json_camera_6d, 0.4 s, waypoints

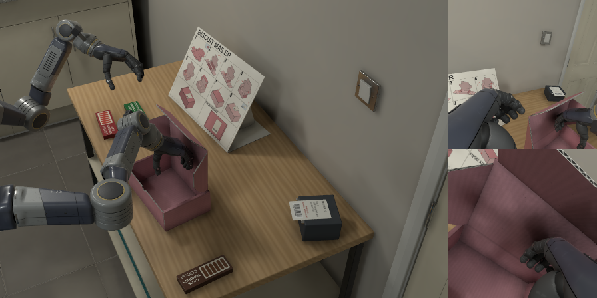R -160 53 1669, -3 77 63, 85 -31 42, 70, tips 15 4 124, 21 90 125, 4 89 125, -13 90 122, -28 92 108. L -302 -207 1687, 32 95 -4, -94 32 -9, 71, tips 15 -4 125, 21 -89 126, 4 -90 125, -13 -90 122, -28 -92 108. Base. Camera 2092, 0 -76 -65
{"right": {"position": [-0.160, 0.053, 1.669], "rotation": [-0.524, -0.552, 0.649, 0.851, -0.311, 0.423], "gripper": 0.070, "thumb": [0.015, 0.004, 0.124], "index": [0.021, 0.090, 0.125], "middle": [0.004, 0.089, 0.125], "ring": [-0.013, 0.090, 0.122], "little": [-0.028, 0.092, 0.108]}, "left": {"position": [-0.302, -0.207, 1.687], "rotation": [0.077, -0.065, -0.995, -0.943, 0.320, -0.094], "gripper": 0.071, "thumb": [0.015, -0.004, 0.125], "index": [0.021, -0.089, 0.126], "middle": [0.004, -0.090, 0.125], "ring": [-0.013, -0.090, 0.122], "little": [-0.028, -0.092, 0.108]}, "base": [0.000, 0.000, 0.000]}

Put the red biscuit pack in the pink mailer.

{"right": {"position": [-0.196, 0.108, 1.602], "rotation": [-0.581, -0.653, 0.485, 0.807, -0.388, 0.444], "gripper": 0.072, "thumb": [0.015, 0.003, 0.124], "index": [0.021, 0.090, 0.125], "middle": [0.004, 0.090, 0.125], "ring": [-0.013, 0.091, 0.122], "little": [-0.028, 0.092, 0.108]}, "left": {"position": [-0.373, -0.187, 1.818], "rotation": [0.225, 0.220, -0.949, -0.948, 0.276, -0.160], "gripper": 0.074, "thumb": [0.015, -0.002, 0.125], "index": [0.021, -0.091, 0.126], "middle": [0.004, -0.092, 0.126], "ring": [-0.013, -0.093, 0.122], "little": [-0.027, -0.093, 0.108]}, "base": [0.000, 0.000, 0.000]}
